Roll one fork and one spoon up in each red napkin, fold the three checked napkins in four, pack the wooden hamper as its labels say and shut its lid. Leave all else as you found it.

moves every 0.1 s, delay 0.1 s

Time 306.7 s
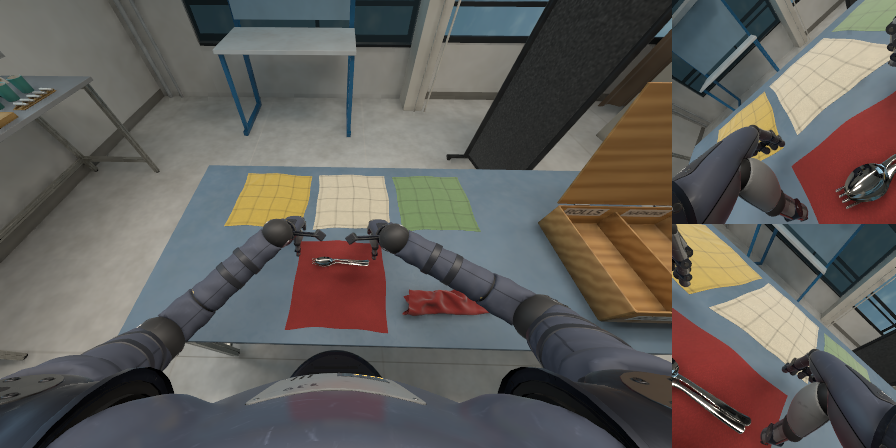C555 R536663348500600500499500600081t515499625i521594627m504597626r488597622l473594607e601611274 L475663352500600499493499400085t515502625i520404626m504400625r488400622l472400605e418621268 E500554

R506512505t500511500i500494499m500488500r500488500l499496500 L506512504499499500500t499490500i501511500m500512501r500512500l500511503
R504512504499501500500t500504500i500490500m500489500r500490500l499498499 L505513503t499494500i500505500m500511500r500512500l500508501
R503513502t500503500i500490500m500495500r500495500l500497500 L503513502t500495500i500506500m500505500r500505500l500506500
R502513501t500503500i500496500m500497500r500498500 L501512500t500496500m500504500r500504500l500504500
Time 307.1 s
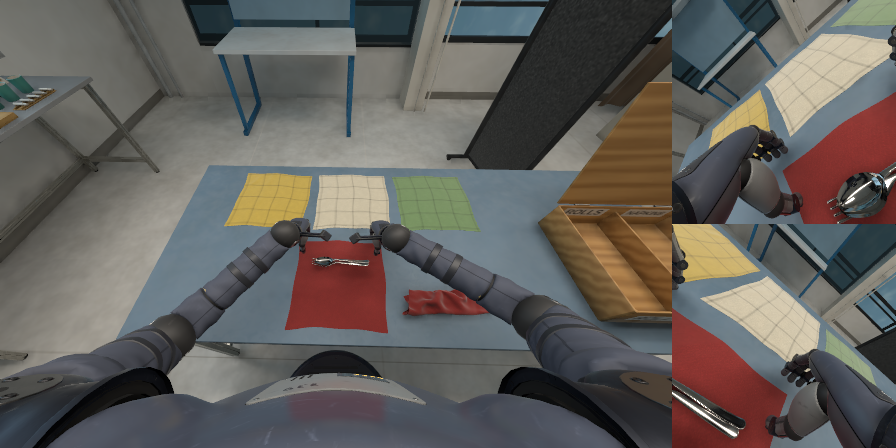C555 R539668350500600499500501600059t515511625i521587626m504584626r488583622l472585609e600611274 L478668353500600498494498400059t515490624i521417625m504415626r488415622l472413609e422622269 E500554

R500512500i500497500 L500512499t500499500i500501500m500501500
R500511500m500498500l500499500 L500511499t501491499i500505499m500504499
R500509500t501510499i500493499m500496499 L500510500t500499500i500501500m500501500
R500505500t500501500i500499500m500500499
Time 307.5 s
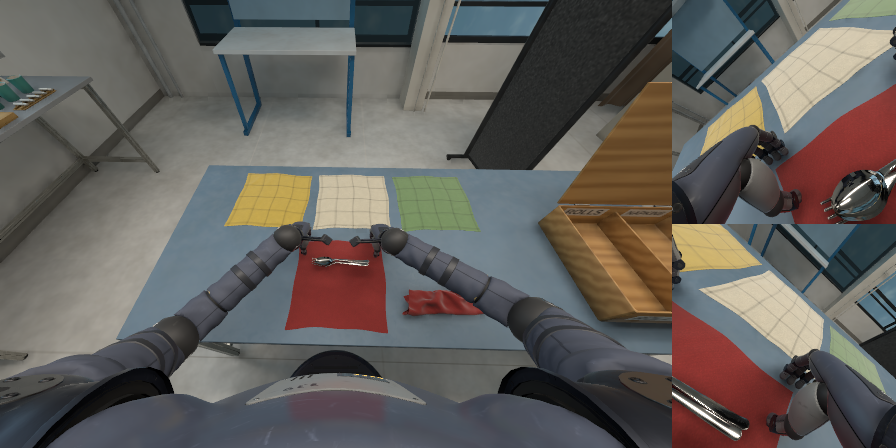C555 R539674350500600498500502600050t515514625i521579626m504579626r488580622l472581610e599613273 L478674353500600498494498400049t515485624i521421625m504421625r488421622l472418609e423623268 E500554

R500502500t500498500m500501500 L500502500
Ri501503500 Lt500501500
Ri501503500 Li500499500m500499500
R500502500t500501500i501500500m500498500r500498500l500498500 Lt500498500i500501500m500501500r500502500l500502500
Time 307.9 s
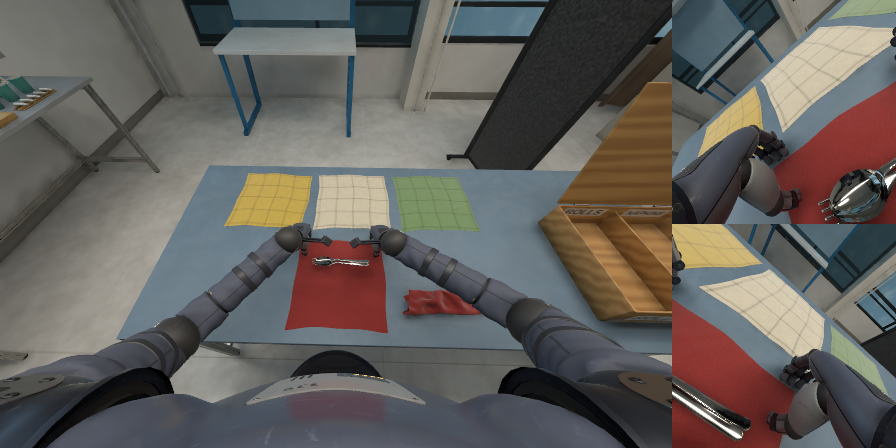C555 R539675351500600499500501600048t515515625i521578625m504579625r488580622l472581609e599613273 L478675354500600499494499400048t515485624i521422625m504422625r488421622l472418609e424623269 E500554

Rt500505500i500497500m500499500 Lt500496500i500502500
Rt500507499i500496500m500499500r500496500l500497500 Lt500494500i500503500m500501500r500504500l500504500
R500502499500500500500t500507499i500495500m500499500r500494500l500494500 L500501499500500500500t500494499i500504500m500502500r500506500l500506500
Rm500498500r500494500l500494500 Lm500502500r500506500l500506500
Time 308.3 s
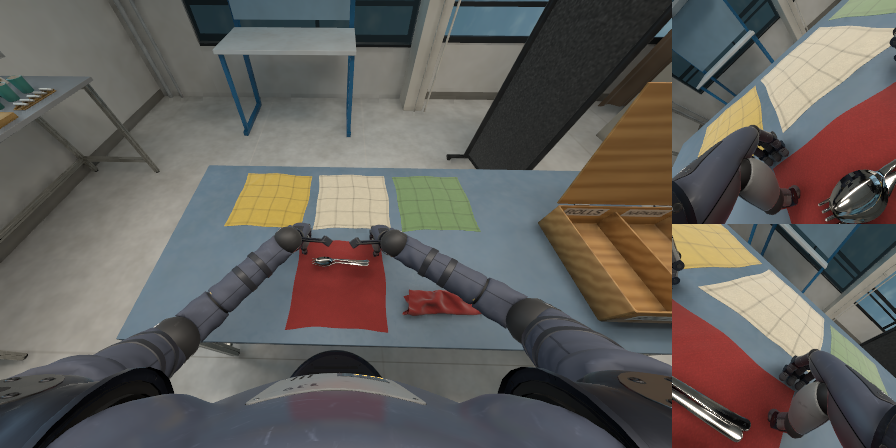C555 R539675351500600499500501600043t515519624i521577625m504578625r488577622l472579609e599613273 L478675354500600499494499400044t515482624i521423625m504423625r488423622l472421609e424623268 E500554

R500502498500500500500t500504500i500495500m500497500r500495500 Lt500496499i500504500m500503500r500505500l500505500
Rt500502500r500497500l500497500 L499501500501500500500t500498500
R500502498500500500500t500503500i500496500m500497500r500497500l500497500 Lt500497500i500504500m500503500r500502500l500502500
Rt500504499i500495499r500497500l500497500 L499501499t500498500r500502500l500502500
